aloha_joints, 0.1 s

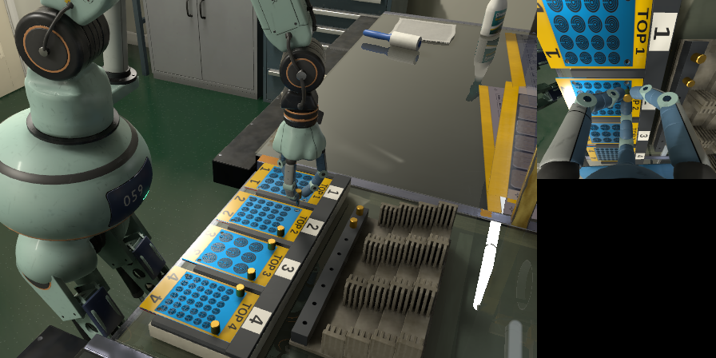R joints -11 27 123 -4 23 48, 383 78 862, 0 0 -100, 84 -55 0, 9, tips 0 -11 146, 12 7 146, -10 6 146. Torso joints 284. Base. Camera 613 -677 1428, -29 77 -57, 93 36 1
[-0.192, 0.478, 2.139, -0.072, 0.397, 0.834, 0.06, 0.000, -0.011, 0.146, 0.012, 0.007, 0.146, -0.010, 0.006, 0.146, 0.284, 0.000, 0.000, 0.000]

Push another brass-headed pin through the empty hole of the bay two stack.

[-0.192, 0.492, 2.135, -0.074, 0.392, 0.836, 0.00, 0.000, -0.002, 0.142, 0.001, 0.000, 0.139, 0.002, -0.001, 0.140, 0.284, 0.000, 0.000, 0.000]
